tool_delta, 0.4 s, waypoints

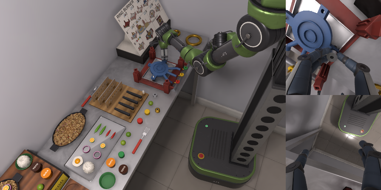R 350 1144 1108, -1 100 1, 5 1 -100, 126, tips 0 -74 145, 12 73 147, -12 73 146. L 37 1072 1088, 1 99 -13, -5 13 99, 17, tips 0 17 145, 12 -16 145, -12 -18 146. Base. Camera 2011, -7 80 59, 100 9 0

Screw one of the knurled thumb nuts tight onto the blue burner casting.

R500500500t500499500i500501500m500500500 L497500502501515616485t500479491i500514494m500521491 B500500500
